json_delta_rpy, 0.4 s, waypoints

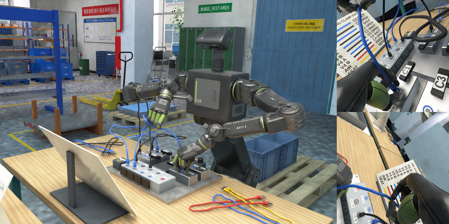R 475 46 241, 32 -6 -95, 74 63 21, 0, tips 18 36 107, 19 52 109, 7 45 63, -10 43 56, -22 42 51. L 400 130 75, -3 -24 -97, -81 57 -12, 11, tips 15 -33 123, 25 -58 126, 5 -61 125, -10 -43 56, -22 -42 51. Base. Camera 1321 975 612, -68 -70 -23, -72 69 3

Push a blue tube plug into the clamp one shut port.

{"right": {"position": {"x": 0.0, "y": -0.1, "z": -0.1}, "thumb": {"thumb_x": -0.2, "thumb_y": 7.7, "thumb_z": -3.8}, "index": {"index_x": 0.9, "index_y": -7.3, "index_z": -4.4}, "middle": {"middle_x": 0.0, "middle_y": 0.0, "middle_z": -0.1}, "ring": {"ring_x": -0.1, "ring_y": 0.2, "ring_z": -0.3}, "little": {"little_x": 0.5, "little_y": -0.2, "little_z": 0.5}}, "left": {"position": {"x": 0.3, "y": 0.3, "z": 1.8}, "grip": 0.30, "thumb": {"thumb_x": 0.0, "thumb_y": 9.7, "thumb_z": 1.7}, "index": {"index_x": -1.0, "index_y": -13.0, "index_z": -0.3}, "middle": {"middle_x": 1.2, "middle_y": -9.1, "middle_z": 0.0}, "ring": {"ring_x": 0.1, "ring_y": 2.7, "ring_z": 6.8}, "little": {"little_x": 0.2, "little_y": 1.6, "little_z": 4.7}}, "base": {"forward": 0.0, "left": 0.1, "turn_left": 0.0}}
